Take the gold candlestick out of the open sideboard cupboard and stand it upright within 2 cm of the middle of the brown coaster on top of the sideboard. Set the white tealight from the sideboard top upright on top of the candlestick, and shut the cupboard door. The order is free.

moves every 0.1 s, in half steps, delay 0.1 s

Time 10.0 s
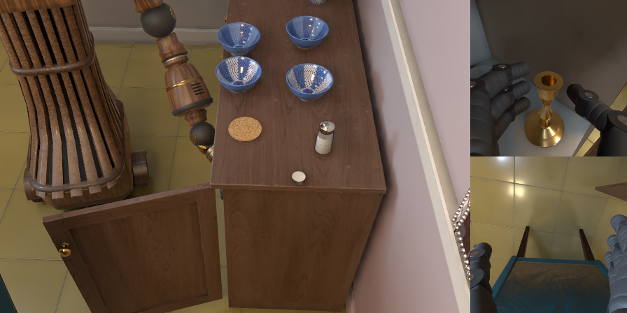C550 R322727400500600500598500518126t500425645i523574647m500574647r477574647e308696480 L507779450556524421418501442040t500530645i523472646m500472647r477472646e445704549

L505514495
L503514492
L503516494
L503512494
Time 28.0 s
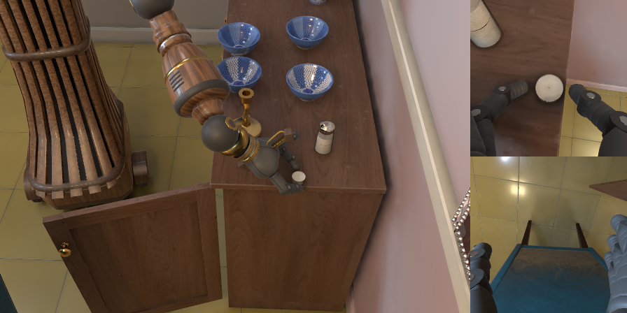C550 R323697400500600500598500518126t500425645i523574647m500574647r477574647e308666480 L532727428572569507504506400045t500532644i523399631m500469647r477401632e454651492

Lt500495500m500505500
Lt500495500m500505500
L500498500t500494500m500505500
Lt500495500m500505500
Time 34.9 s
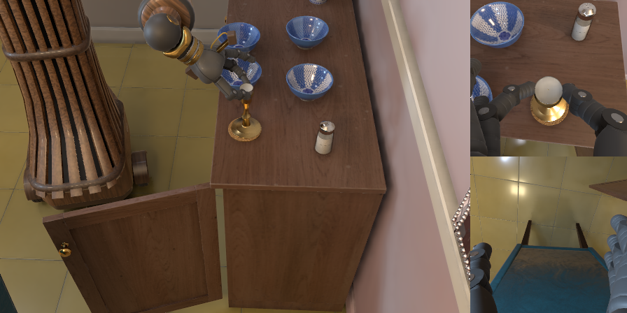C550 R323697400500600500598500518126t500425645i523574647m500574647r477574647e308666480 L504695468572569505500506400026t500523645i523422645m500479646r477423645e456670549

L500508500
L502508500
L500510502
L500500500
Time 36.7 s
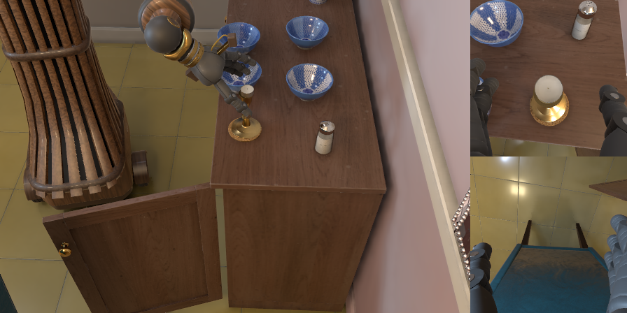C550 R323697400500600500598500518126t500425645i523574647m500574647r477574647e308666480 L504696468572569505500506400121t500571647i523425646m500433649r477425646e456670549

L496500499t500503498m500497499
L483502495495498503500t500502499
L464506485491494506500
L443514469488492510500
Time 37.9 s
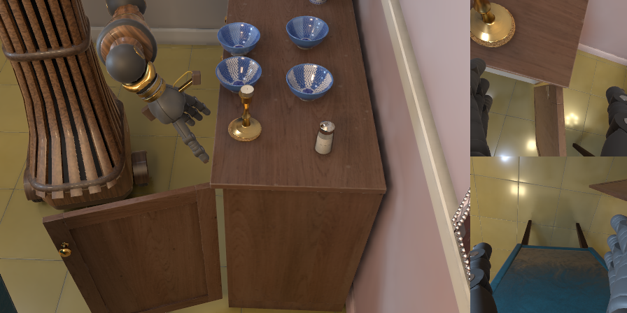C550 R323697400500600500598500518126t500425645i523574647m500574647r477574647e308666480 L478706438556583493514483403126t500576645i523426647m500426646r477426647e430675524

L466524406483498513500
L466526408481498513500
L467528411481498513500
L465534412481498515500
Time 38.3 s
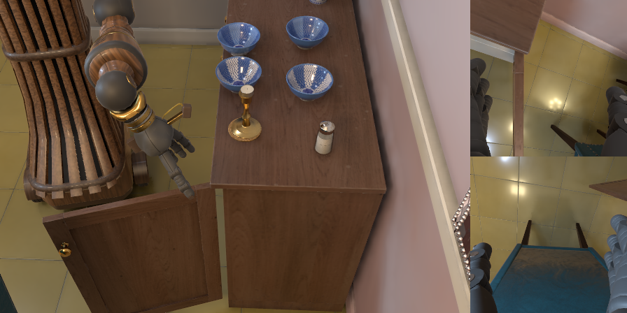C550 R323697400500600500598500518126t500425645i523574647m500574647r477574647e308666480 L470712417548586484519472406126t500576645i523426647m500426646r477426647e426671509

L462542418481500515500
L460552428481500515500
L458562438481498515500
L458566452481498513500
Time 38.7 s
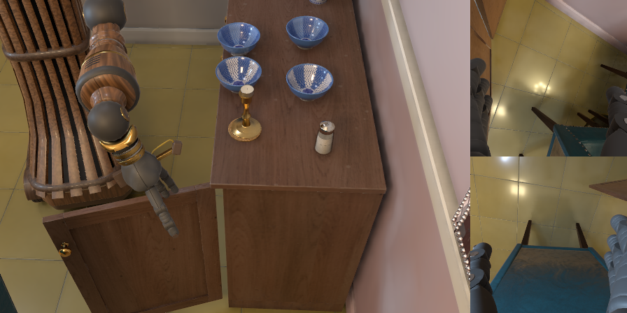C550 R323697400500600500598500518126t500425645i523574647m500574647r477574647e308666480 L461721398539588473524462411126t500576645i523426647m500426646r477426647e424665498

L461562467482500511500
L471548482486500508500
L483530493493500505500
L494514499
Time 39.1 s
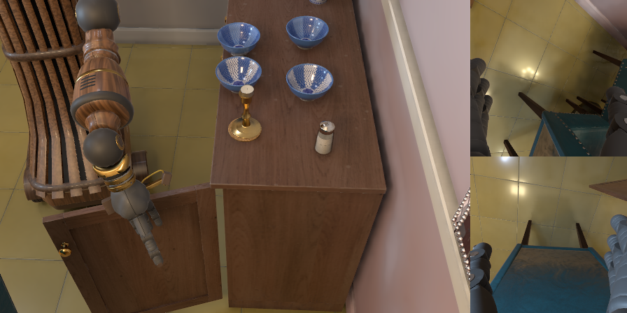C550 R323697400500600500598500518126t500425645i523574647m500574647r477574647e308666480 L453734389532587463528454416126t500576645i523426647m500426646r477426647e422662493

L500504500498502502500
hold
L502498502500500500500
L500498502
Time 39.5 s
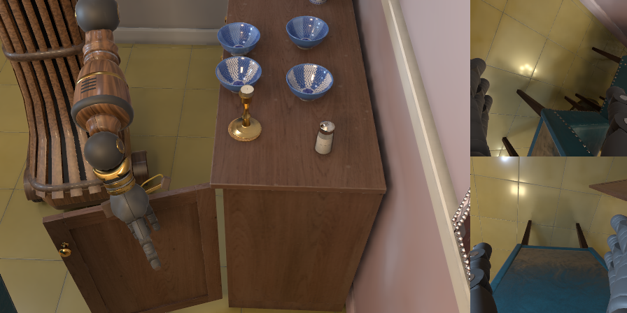C550 R323697400500600500598500518126t500425645i523574647m500574647r477574647e308666480 L452736389531587461528453417126t500576645i523426647m500426646r477426647e422662493

L499500504
L497502516504498499500
L497502528509496497500
L496502534509496497500
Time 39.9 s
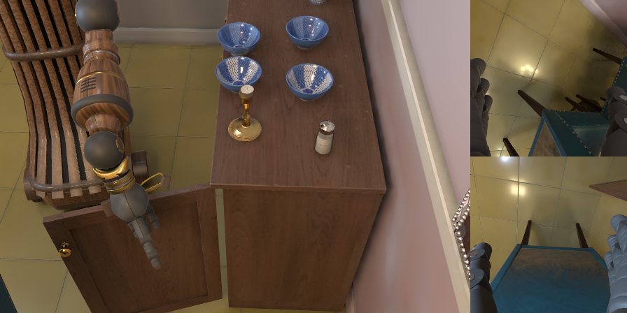C550 R323697400500600500598500518126t500425645i523574647m500574647r477574647e308666480 L452736390531587463529454416126t500576645i523426647m500426646r477426647e422662494

L496502536509498497500
L495504538509498497500
L495504538509498497500
L494506546511498496500
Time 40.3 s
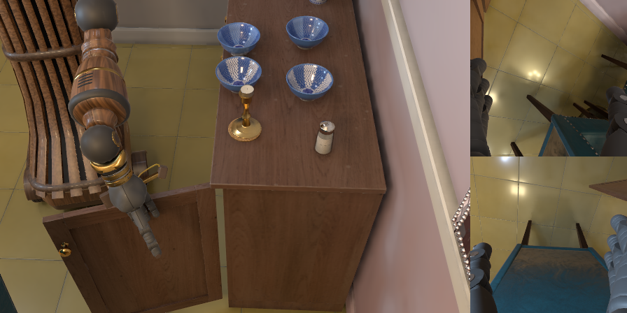C550 R323697400500600500598500518126t500425645i523574647m500574647r477574647e308666480 L451737398534589469530459414126t500576645i523428648m500426646r477426647e420666499

L495506552511498496500
L494506554509498496500i500496498
L496506554509498494500
L498506555509498494500i500496498
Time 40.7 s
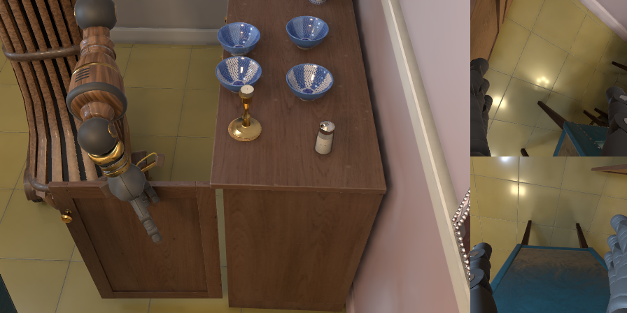C550 R323697400500600500598500518126t500425645i523574647m500574647r477574647e308666480 L450738409537590476530464412126t500576645i523428647m500426646r477426647e417670506

L500506555509500494500
L502506557509500494500
L504506558509500494500
L506506558510502492500
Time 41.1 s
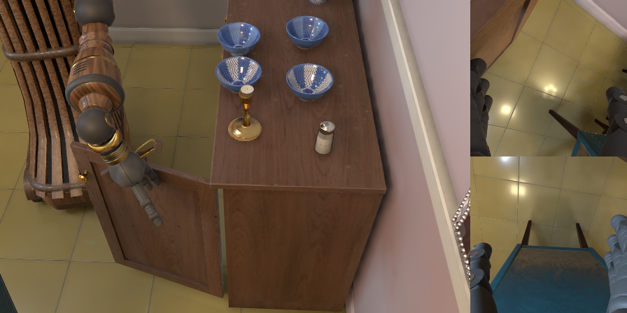C550 R323697400500600500598500518126t500425645i523574647m500574647r477574647e308666480 L450739421541590483529469409126t500576645i523426646m500426646r477426647e414674515

L508508558510504492500i500499500
L512508559508504491500
L516506560508504491500
L520506560508506491500
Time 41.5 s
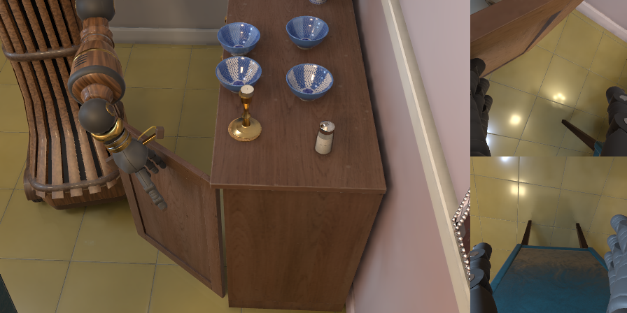C550 R323697400500600500598500518126t500425645i523574647m500574647r477574647e308666480 L452741434546588487525474407126t500576645i523426646m500426646r477426647e412677525

L525508562508506491500i500499500
L529508562506508491500
L534508561506510491500i500499500
L538508560506510489500
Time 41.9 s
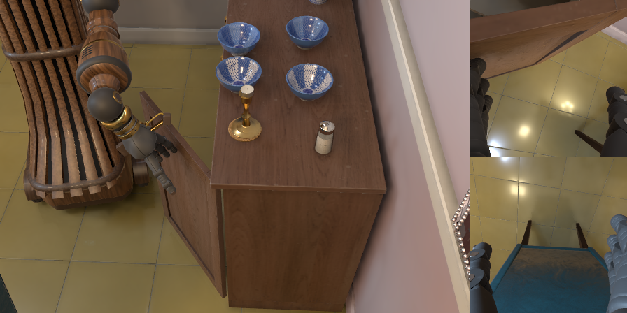C550 R323697400500600500598500518126t500425645i523574647m500574647r477574647e308666480 L457743448551585490519477404126t500576645i523426647m500426646r477426647e413679537

L541506556506510489500
L541506552506512491500
L540506546505512493500i500501500
L538506539505512495500
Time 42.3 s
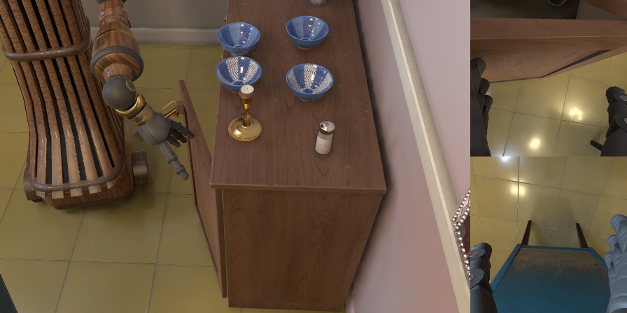C550 R323697400500600500598500518126t500425645i523574647m500574647r477574647e308666480 L466744460556582489509481402126t500576645i523425647m500426646r477426647e418679549

L536504535503510494500
L535504531503510494500
L532504528503508494500
L527502521503508496500
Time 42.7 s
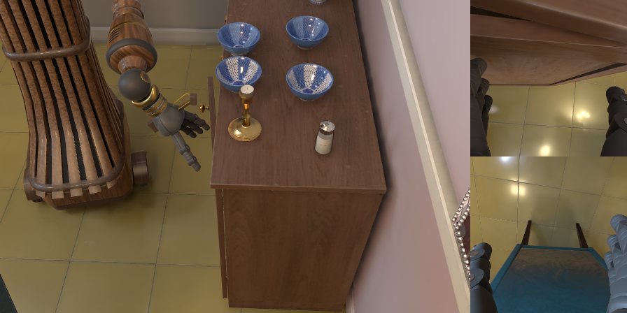C550 R323697400500600500598500518126t500425645i523574647m500574647r477574647e308666480 L474746468558580487500484401126t500576645i523427647m500426646r477426647e425678558

L521502518503506496500
L512500510500504498500
hold
hold
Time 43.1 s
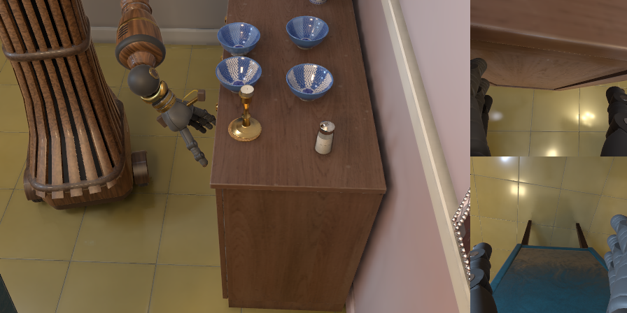C550 R323697400500600500598500518126t500425645i523574647m500574647r477574647e308666480 L478746472560579485495485401126t500576645i523427647m500426646r477426647e429677562

L498500502
L489504504
L478508510
L460516519
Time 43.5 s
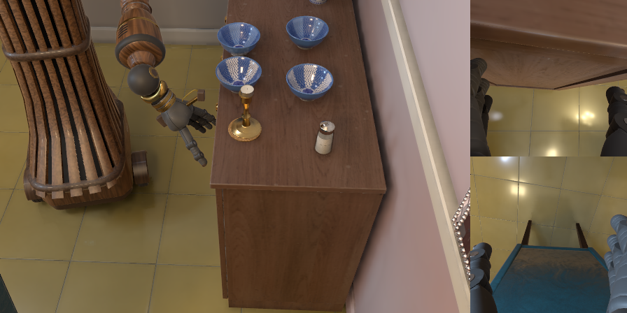C550 R323697400500600500598500518126t500425645i523574647m500574647r477574647e308666480 L477746473560579485495485401126t500576645i523427647m500426646r477426647e428677562

L444522527
L433526531
L429528532
L437526531
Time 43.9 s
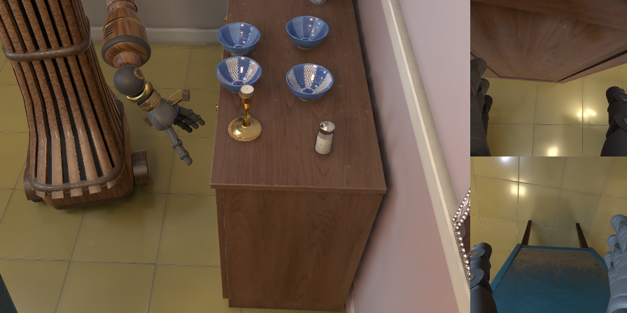C550 R323697400500600500598500518126t500425645i523574647m500574647r477574647e308666480 L466751478560579485495485401126t500576645i523427647m500426646r477426647e417677566

L451520524
L469512517
L482506509
hold
